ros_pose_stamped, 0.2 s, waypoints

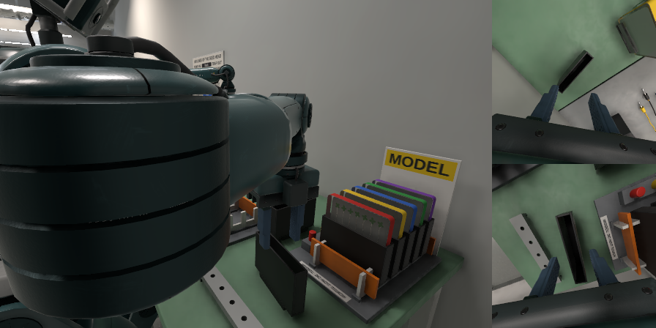R 314 -368 116, 0 0 -100, 99 -16 0, 50. L 563 259 214, 0 0 -100, -65 76 0, 50. Base. Camera 54 -651 358, 53 80 -28, 84 -55 1
right_pose: {position: {x: 0.3144, y: -0.3683, z: 0.1160}, orientation: {x: -0.762, y: -0.648, z: 0.002, w: 0.000}}
right_gripper: {position: 0.0501}
left_pose: {position: {x: 0.5625, y: 0.2590, z: 0.2137}, orientation: {x: -0.344, y: 0.939, z: -0.002, w: 0.000}}
left_gripper: {position: 0.0502}
base: {forward: 0.0000, left: 0.0000, turn_left: 0.000}

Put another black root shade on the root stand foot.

right_pose: {position: {x: 0.3138, y: -0.3676, z: 0.1160}, orientation: {x: -0.762, y: -0.648, z: 0.001, w: 0.001}}
left_pose: {position: {x: 0.5625, y: 0.2589, z: 0.2137}, orientation: {x: -0.344, y: 0.939, z: -0.002, w: 0.000}}
base: {forward: -0.0001, left: 0.0000, turn_left: 0.000}
